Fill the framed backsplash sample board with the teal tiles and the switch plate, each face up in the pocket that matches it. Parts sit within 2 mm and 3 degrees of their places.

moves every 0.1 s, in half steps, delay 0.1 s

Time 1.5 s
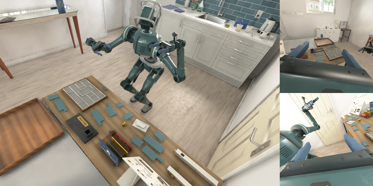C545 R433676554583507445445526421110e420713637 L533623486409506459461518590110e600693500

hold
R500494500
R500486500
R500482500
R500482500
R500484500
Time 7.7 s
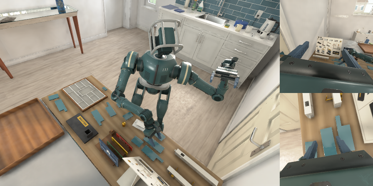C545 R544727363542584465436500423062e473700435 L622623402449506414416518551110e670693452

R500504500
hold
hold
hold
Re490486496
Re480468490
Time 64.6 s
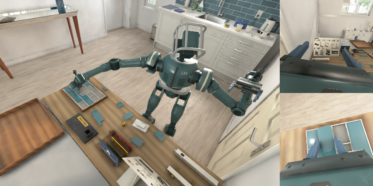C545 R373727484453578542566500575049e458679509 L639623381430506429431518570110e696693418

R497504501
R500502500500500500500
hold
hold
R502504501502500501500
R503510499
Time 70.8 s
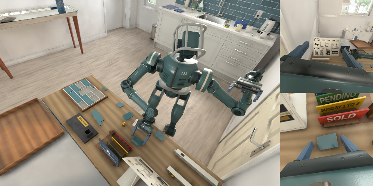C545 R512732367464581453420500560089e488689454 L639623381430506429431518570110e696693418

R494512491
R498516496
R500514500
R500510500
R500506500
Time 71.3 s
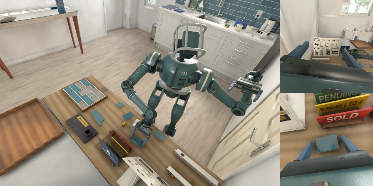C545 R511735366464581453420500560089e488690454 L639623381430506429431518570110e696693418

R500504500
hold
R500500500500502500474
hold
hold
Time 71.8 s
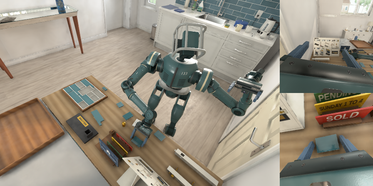C545 R511736366464581453421500561080e489690454 L639623381430506429431518570110e696693418

hold
hold
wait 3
R500476500
R498452499
R492438505
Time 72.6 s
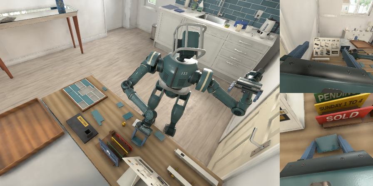C545 R511735366464581453421500561072e489689454 L639623381430506429431518570110e696693418

R483442513
R458446526
R438450539
R413454554500502500500
R399458565500504500500
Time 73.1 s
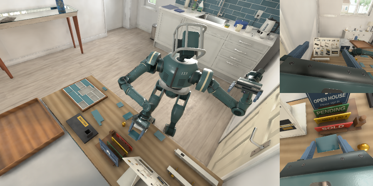C545 R503720371464581453421500561072e481683458 L639623381430506429431518570110e696693418

R392466569
R392474569500502500500
R389482570500504500500
R392488569
R392494569502502501500e464486597
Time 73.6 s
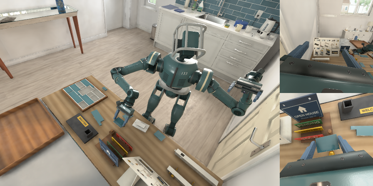C545 R476712389463581454422500563072e464680481 L639623381430506429431518570110e696693418

R392496569502502501500e471482593
R392500569500504500500e478486592
R392504569500504500500e486490588
R390510571500504500500e492488586
R390518571
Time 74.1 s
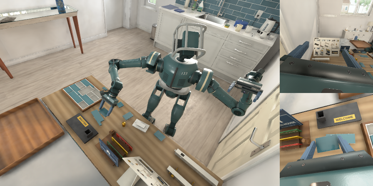C545 R448711407462581455424500565072e458676506 L639623381430506429431518570110e696693418

R392524569500504500500
R390528568
R392534569
R395536567501502503500
R407536560501504503500
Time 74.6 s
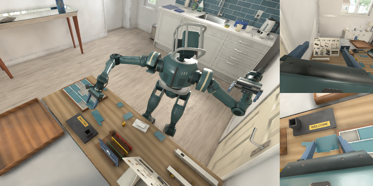C545 R419718426461581456425500566072e458675523 L639623381430506429431518570110e696693418

R423534549
R450530532
R472524518
R489518507
R498512503
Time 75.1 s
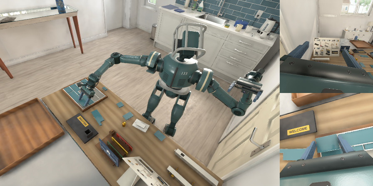C545 R402726437460581457426499568072e459675527 L639623381430506429431518570110e696693418

hold
hold
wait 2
R499500497
R497502498501500498500
R497506498
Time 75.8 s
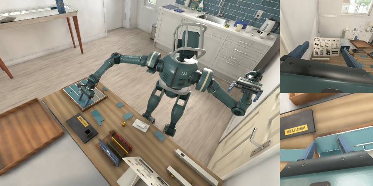C545 R402728437460581457426499568072e459675527 L639623381430506429431518570110e696693418

R497508498
R500510500502500501500
R500510500
R500510500
R500508500
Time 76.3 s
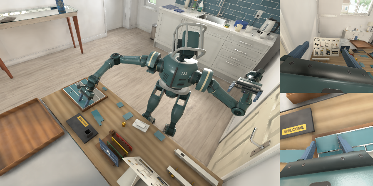C545 R401730437460581458426499568072e458676526 L639623381430506429431518570110e696693418

R500506500
R500504500
hold
hold
R502500501500500500510
R502500501500500500506
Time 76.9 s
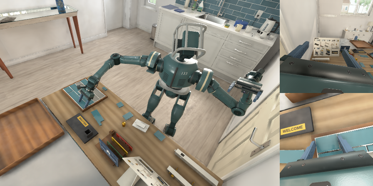C545 R401731437460581458426499568072e458677526 L639623381430506429431518570110e696693418

hold
hold
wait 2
R500492500
R501482498
R509476496500496500500
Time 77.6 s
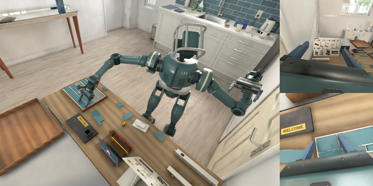C545 R401730437460581458426499568078e458676526 L639623381430506429431518570110e696693418

R524478496500490500511
R550482491500478500500
R579484485499464502500
R607488479497452501500
R622490477498446499500
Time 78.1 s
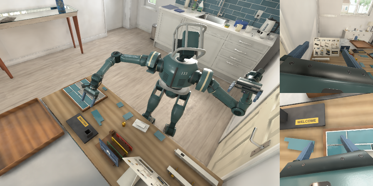C545 R414725435468581451415498552089e459674530 L639623381430506429431518570110e696693418

R633494474498442499500
R636496473498440499500
R638500474498440499500
R637506476498440499500
R637512476498440499500e494504482
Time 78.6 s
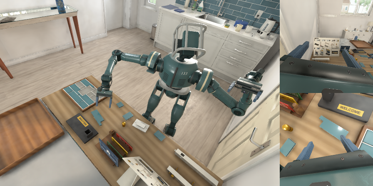C545 R448724428497580440400499503089e460673535 L639623381430506429431518570110e696693418

R637514476498440499500
R635516475498440499500
R631520477499442497500
R616520480499448497500
R597518484498456499500
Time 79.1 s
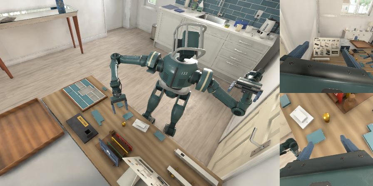C545 R483728421529579446412500452089e459676527 L639623381430506429431518570110e696693418

R566516491498470499500
R538514495500484500500
R515510498500494500500
R506506499
R500504500
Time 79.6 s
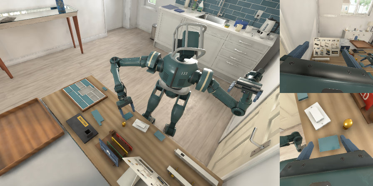C545 R495732419539579452423500436089e458681519 L639623381430506429431518570110e696693418

hold
hold
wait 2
Re504520500
Re507532504
Re510540504
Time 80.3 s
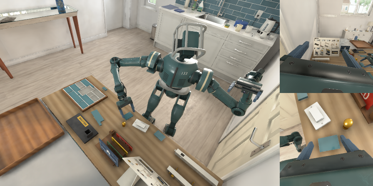C545 R495732419539579452423500436089e458682519 L639623381430506429431518570110e696693418

Re510536499
Re512540500
Re514544499
Re517548499
Re520550498
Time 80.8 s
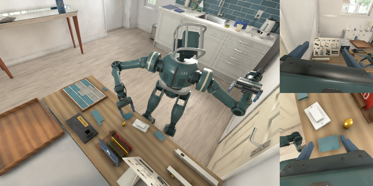C545 R495732419539579452423500436089e461693520 L639623381430506429431518570110e696693418

R498500499e523554493
Re527556491
Re531558488
Re537560485
Re538556484
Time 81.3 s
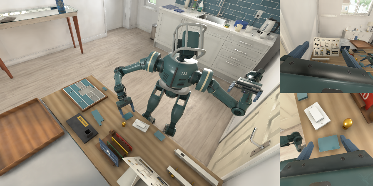C545 R495732419539579452423500436089e468707518 L639623381430506429431518570110e696693418

hold
hold
hold
R499506497
R498512496
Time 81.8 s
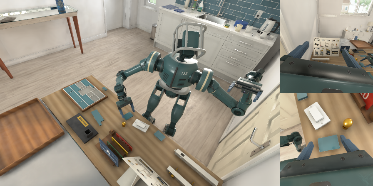C545 R495732419539579453423500436089e473714516 L639623381430506429431518570110e696693418

R498514496
R499514497
R501510498
R500508500
hold
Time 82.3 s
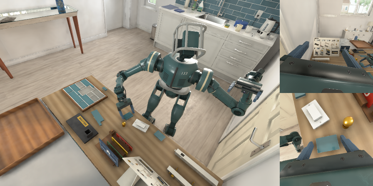C545 R495735419539579452423500436089e473715516 L639623381430506429431518570110e696693418

hold
R500498500500500500474
hold
R500500500
hold
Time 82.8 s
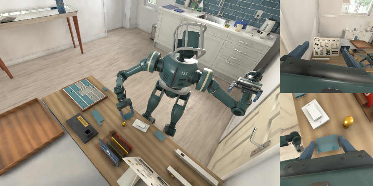C545 R495736419539579453423500436075e473715516 L639623381430506429431518570110e696693418

hold
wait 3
R500486500
R497472501
R492464502500504500500
R483464508500510500500e493492503
